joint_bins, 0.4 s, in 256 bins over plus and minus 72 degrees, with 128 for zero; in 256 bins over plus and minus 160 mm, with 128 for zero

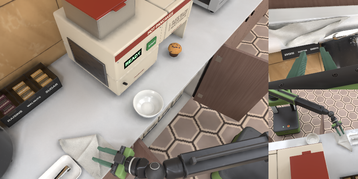R joints -53 322 -59 -38 64, 781 757 61, 89 32 -32, -34 94 0, 36. Torso joints 473. Camera 503 858 953, 36 -42 -84, -75 -66 1

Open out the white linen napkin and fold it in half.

124 138 137 122 122 84 128
